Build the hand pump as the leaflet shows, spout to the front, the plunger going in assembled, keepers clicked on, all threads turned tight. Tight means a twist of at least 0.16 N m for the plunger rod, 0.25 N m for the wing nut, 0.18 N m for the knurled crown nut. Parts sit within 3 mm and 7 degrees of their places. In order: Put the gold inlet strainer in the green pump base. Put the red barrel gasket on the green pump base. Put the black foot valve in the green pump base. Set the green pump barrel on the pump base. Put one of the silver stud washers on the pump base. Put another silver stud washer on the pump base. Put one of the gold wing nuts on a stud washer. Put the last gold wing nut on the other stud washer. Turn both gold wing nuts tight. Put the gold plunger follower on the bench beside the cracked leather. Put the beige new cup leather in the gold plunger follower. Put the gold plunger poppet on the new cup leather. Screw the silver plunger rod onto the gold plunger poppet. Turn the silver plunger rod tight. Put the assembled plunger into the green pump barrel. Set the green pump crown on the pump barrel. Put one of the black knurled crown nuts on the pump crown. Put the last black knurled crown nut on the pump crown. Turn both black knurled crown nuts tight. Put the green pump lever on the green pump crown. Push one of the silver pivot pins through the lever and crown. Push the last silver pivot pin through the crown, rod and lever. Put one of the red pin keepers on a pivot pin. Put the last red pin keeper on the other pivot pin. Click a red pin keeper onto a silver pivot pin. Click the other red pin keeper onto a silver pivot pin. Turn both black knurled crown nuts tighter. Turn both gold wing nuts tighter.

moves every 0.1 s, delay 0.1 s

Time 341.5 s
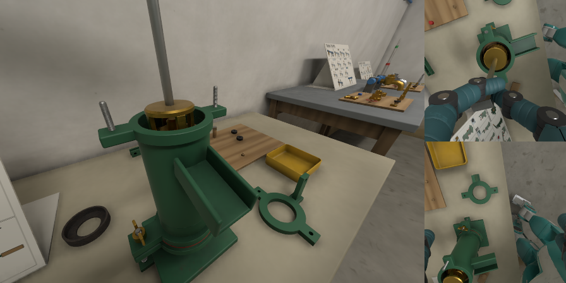C530 R549483291500600500549500413126t500425646i512574647m488574647e614446263 L489474292497600502526503403000t500503643i512502642m488473650e418418269 E500530

L500529499e500509506
L500528500e499510506
L500527500e500510506
L500524499e500510506
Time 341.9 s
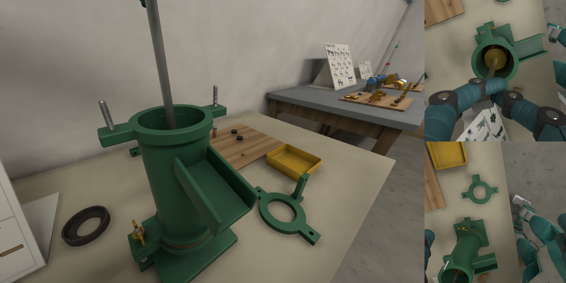C530 R549483291500600500549500413126t500425646i512574647m488574647e614446263 L489488292497600502526503403000t500503643i512502642m488473650e418423272 E500530

L500517500e501507504
L500507500e501503502
hold
hold
